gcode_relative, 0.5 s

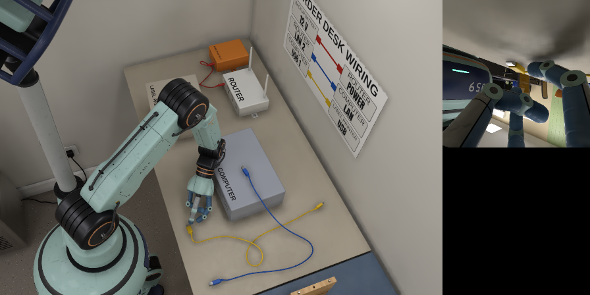R 262 58 29, -49 -60 -63, 61 -75 25, 36, tips 0 29 102, 22 12 147, -22 12 147. Base. Camera 154 -513 1308, 19 52 -83, 94 -33 1

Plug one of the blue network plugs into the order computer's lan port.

G91 G1 X11.5 Y9.3 Z13.6 A30.0 B8.8 C25.2 S36.0
